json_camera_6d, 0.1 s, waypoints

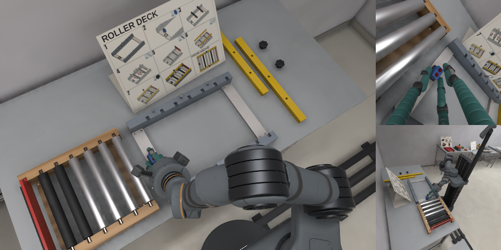R -111 104 906, -37 -23 90, -36 -86 -36, 37. Base. Camera 1783, 5 -39 -92
{"arm": {"position": [-0.111, 0.104, 0.906], "rotation": [-0.858, 0.457, -0.235, -0.359, -0.860, -0.362], "gripper": 0.037}, "base": [0.000, 0.000, 0.000]}

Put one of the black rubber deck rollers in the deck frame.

{"arm": {"position": [-0.110, 0.105, 0.908], "rotation": [-0.864, 0.447, -0.230, -0.349, -0.863, -0.364], "gripper": 0.037}, "base": [0.000, -0.001, 0.000]}
